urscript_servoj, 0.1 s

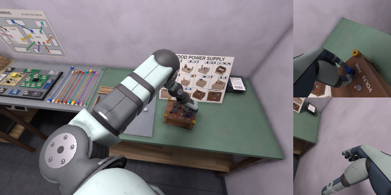R joints 166 -1 -85 100 -79 -37 -11, 332 -454 549, 0 0 -100, 100 0 0, 81, tips 13 -10 103, 18 89 104, 3 90 105, -11 90 102. L joints 104 2 -14 78 -45 1 -45, 563 155 102, 2 -4 -100, -60 80 -4, 12, tips 12 -22 104, 13 -57 106, 5 -36 61, -9 -34 55. Torso joints 837. Base. Head 43 52. Camera 109 51 764, 45 42 -79, 69 -73 0
servoj([2.8917, -0.0228, -1.4893, 1.7441, -1.3741, -0.6509, -0.1873]) # right
rq_move(0) # right
set_thumb([0.013, -0.010, 0.103]) # right
set_index([0.018, 0.089, 0.104]) # right
set_middle([0.003, 0.090, 0.105]) # right
set_ring([-0.011, 0.090, 0.102]) # right
servoj([1.8097, 0.0373, -0.2439, 1.3534, -0.7827, 0.0095, -0.7877]) # left
rq_move(216) # left
set_thumb([0.012, -0.022, 0.104]) # left
set_index([0.013, -0.057, 0.106]) # left
set_middle([0.005, -0.036, 0.061]) # left
set_ring([-0.009, -0.034, 0.055]) # left
set_torso([0.837])
set_base([0.000, 0.000, 0.0000])
set_head([0.7565, 0.9063])

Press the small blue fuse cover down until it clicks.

servoj([1.8480, 0.0158, -0.2450, 1.3738, -0.7689, -0.0072, -0.7657]) # left
rq_move(217) # left
set_thumb([0.013, -0.021, 0.104]) # left
set_middle([0.005, -0.037, 0.062]) # left
set_base([0.000, 0.000, -0.0002])
